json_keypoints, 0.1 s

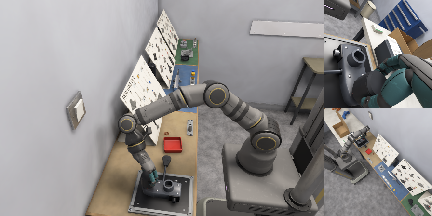R 476 163 98, 0 1 -100, -66 76 1, 47, tips 13 8 104, 20 67 105, 5 68 105. Base. Camera 371 668 807, 9 -79 -61, -99 -12 1
{"arm": {"points": [476.9, 161.8, 217.6, 498.6, 137.8, 97.3, 454.4, 188.8, 98.0], "thumb": [12.6, 7.8, 104.4], "index": [20.3, 67.3, 105.2], "middle": [5.4, 68.4, 104.9]}, "base": [0.0, 0.0, 0.000]}

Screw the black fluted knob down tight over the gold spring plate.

{"arm": {"points": [477.0, 162.9, 218.2, 480.8, 138.4, 97.9, 474.1, 190.4, 98.5], "thumb": [14.4, 28.8, 101.4], "index": [19.4, 56.3, 104.3], "middle": [5.4, 57.6, 103.1]}, "base": [0.0, 0.2, 0.000]}
